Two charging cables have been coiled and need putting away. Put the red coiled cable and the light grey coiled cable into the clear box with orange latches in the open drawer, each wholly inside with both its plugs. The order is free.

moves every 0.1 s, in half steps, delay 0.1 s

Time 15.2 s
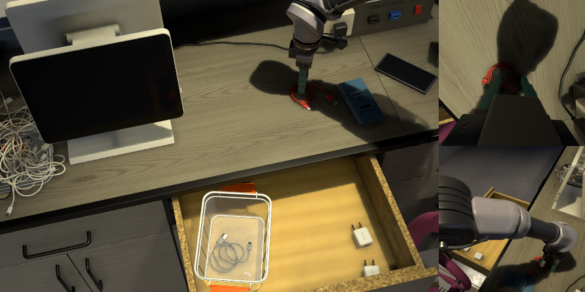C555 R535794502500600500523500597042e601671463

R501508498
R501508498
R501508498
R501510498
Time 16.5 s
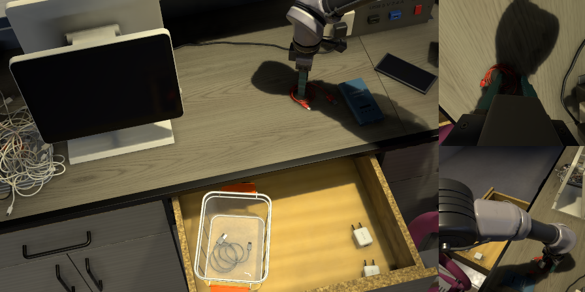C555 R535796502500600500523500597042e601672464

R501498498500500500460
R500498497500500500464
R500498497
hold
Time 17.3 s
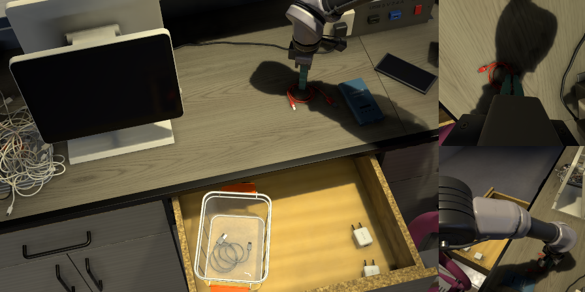C555 R535795502500600500525500597004e601671463

R489420476500522500500
R486414463500526500500
R481414454500530500500
R475422441500530500500
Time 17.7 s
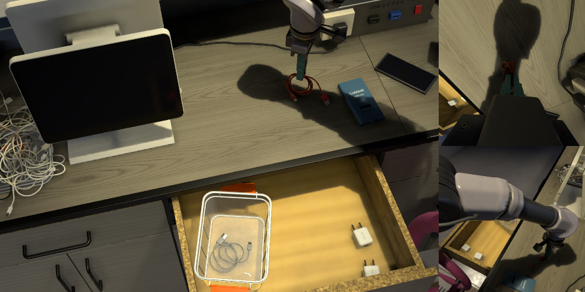C555 R532778496500600500541500591004e602661457

R472436433500526500500
R470450429500524500500
R473464435500520500500
R479476450500514500500
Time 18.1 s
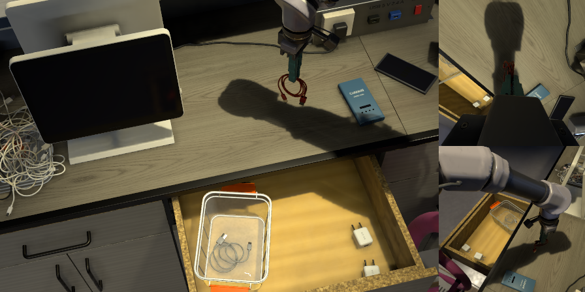C555 R526766483500600500558500581004e600652446

R488488470500508500500
R496494486
hold
hold
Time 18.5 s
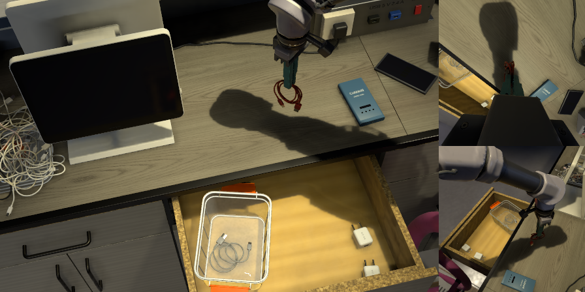C555 R523764477500600500562500579004e599650442

hold
hold
hold
hold
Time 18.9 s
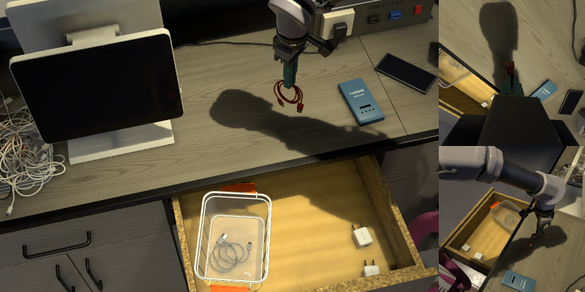C555 R523764477500600500562500579004e599650442

R503498500
hold
hold
hold
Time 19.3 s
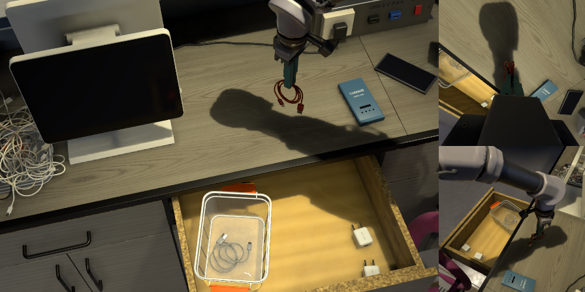C555 R523764478500600500562500579004e599650442

R494496482500506500500
R485496465500510500500
R473498437500516500500
R464498420500522500500
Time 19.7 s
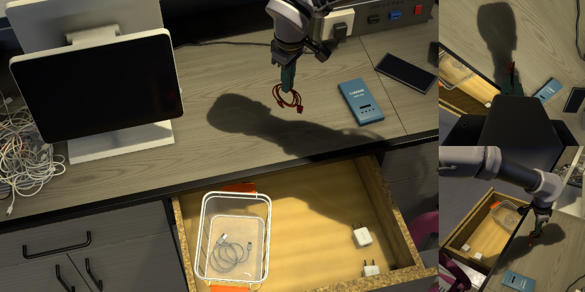C555 R521764473500600500566500576004e598650440

R457496404500526500500
R455496400500526500500
R454498398500528500500
R455498400499528502500
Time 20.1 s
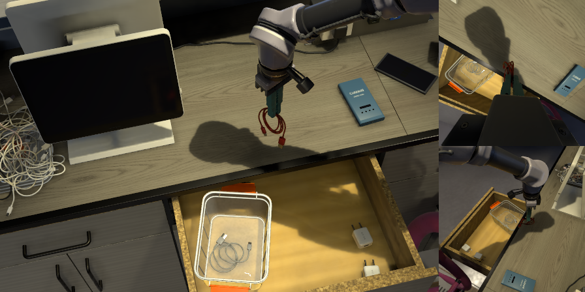C555 R512764454500600500578500562004e592650429

R456498398499528502500
R455498400500526500500
R455498397500526500500
R455500400502528501500
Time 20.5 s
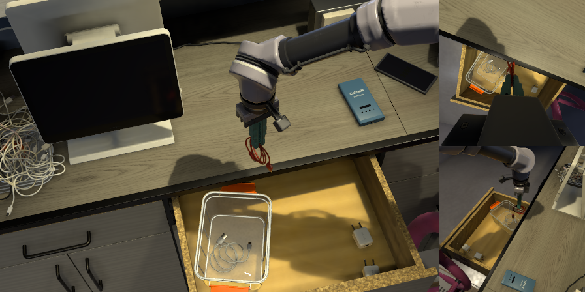C555 R502764433500600500589500546004e586653416

R457508404500532503500
R459522408499532502500
R464544420500526500500
R470566432500516500500
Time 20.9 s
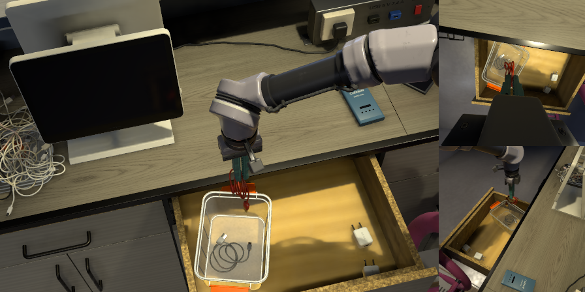C555 R493767413500600500597500525004e580659404

R481586454
R490598474
R497604487
R501606496
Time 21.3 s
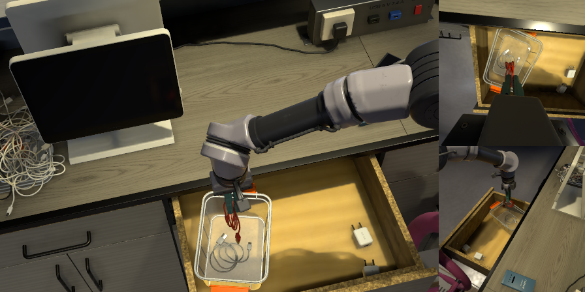C555 R489783405500600500598500520004e573672398

R500606500
R502604501
R503592503
R503578503
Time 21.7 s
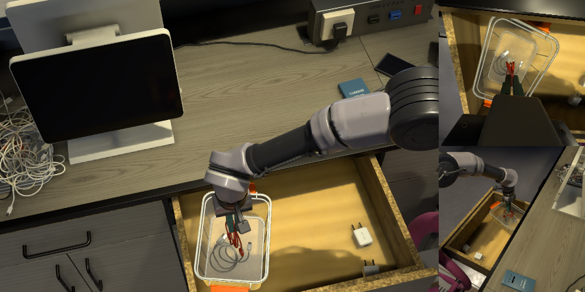C555 R488809405500600500598500521004e569688398

R501568506
R502564507
R504554508
R503542505500502500526
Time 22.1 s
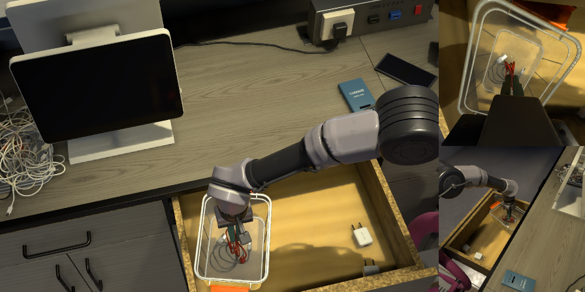C555 R489824406500600500598500521004e567701400

R503526503
R500510500
hold
hold
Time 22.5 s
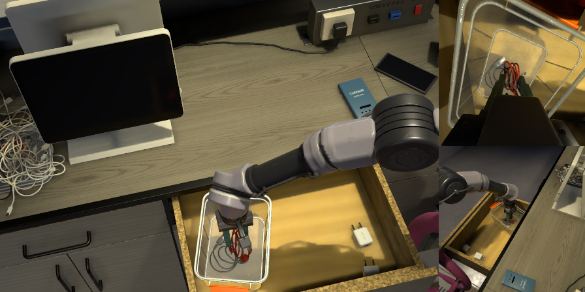C555 R489829407501600500598500520030e566707400

hold
hold
hold
R503482500
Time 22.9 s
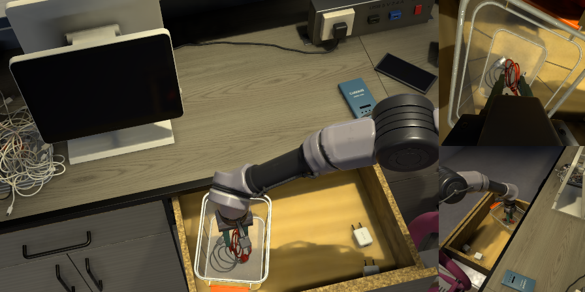C555 R489829407500600500598500520030e566707400

R504464498
R503440497
R502422494500500500540
R502406494
